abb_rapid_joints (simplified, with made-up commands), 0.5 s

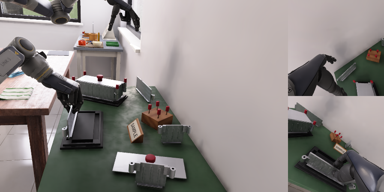R joints 55 31 -125 121 -18 -93 79, 346 -59 80, 13 0 -99, 99 -7 12, 0, tips 14 39 124, 23 52 126, 5 53 125, -10 42 56, -22 41 51. L joints 51 75 -59 101 57 -88 35, 545 224 328, 6 -7 -100, -100 5 -6, 96, tips 15 12 123, 24 -105 124, 6 -106 125, -10 -40 67, -21 -39 60. Torso joints 678. Base. Camera 421 -765 426, 22 90 -38, 98 -20 8
T_ROB_R: MoveAbsJ [54.7,31.4,-125.4,121.2,-18.4,-93.1,78.8], v10, fine, tool0;
T_ROB_R: g_MoveTo 0.0;
T_ROB_R: Set_thumb [14.4,38.6,124.3];
T_ROB_R: Set_index [23.5,52.1,125.8];
T_ROB_R: Set_middle [5.4,53.0,125.1];
T_ROB_R: Set_ring [-10.4,41.9,56.0];
T_ROB_R: Set_little [-22.0,41.4,51.3];
T_ROB_L: MoveAbsJ [50.6,75.1,-58.6,101.1,56.8,-88.2,35.2], v10, fine, tool0;
T_ROB_L: g_MoveTo 96.0;
T_ROB_L: Set_thumb [15.1,12.3,123.0];
T_ROB_L: Set_index [23.9,-105.4,124.4];
T_ROB_L: Set_middle [6.1,-106.1,125.3];
T_ROB_L: Set_ring [-9.8,-39.7,66.5];
T_ROB_L: Set_little [-21.4,-38.8,59.9];
Set_torso [678.4];
Set_base [0.0,0.0,0.0];

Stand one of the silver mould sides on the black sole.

T_ROB_R: MoveAbsJ [55.3,31.8,-126.4,119.7,-18.1,-91.7,79.8], v20, fine, tool0;
T_ROB_R: Set_thumb [16.8,54.9,118.3];
T_ROB_R: Set_index [21.3,43.2,122.3];
T_ROB_R: Set_middle [5.2,46.3,121.6];
T_ROB_R: Set_ring [-10.1,41.8,56.0];
T_ROB_R: Set_little [-21.4,40.9,51.6];
T_ROB_L: Set_thumb [15.0,12.0,123.1];
T_ROB_L: Set_index [23.6,-105.5,124.3];
T_ROB_L: Set_middle [6.1,-106.2,125.3];
T_ROB_L: Set_ring [-9.8,-40.2,65.7];
T_ROB_L: Set_little [-20.5,-38.2,59.8];
Set_base [-0.2,-0.1,0.0];
